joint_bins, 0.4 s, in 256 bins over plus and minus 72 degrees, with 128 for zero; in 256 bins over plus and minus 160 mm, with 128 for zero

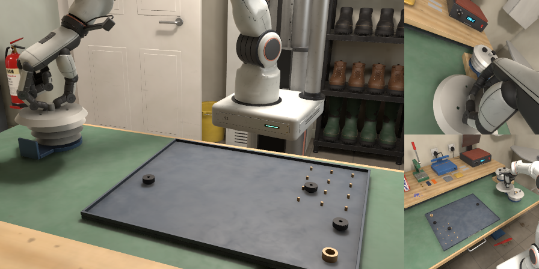R joints 23 21 94 -11 30 -3, 708 -258 953, 3 -2 -100, 90 -43 4, 2, tips 24 49 154, 26 81 156, 9 64 90, -14 60 80, -31 59 72. Torso joints 440. Base. Camera 1359 528 1263, -81 -46 -36, -50 87 0

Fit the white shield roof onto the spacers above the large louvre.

136 124 134 139 127 114 0 128 128 128 128 128 128 128 128 128 128 128 128 128 128 128 128 128 128 128
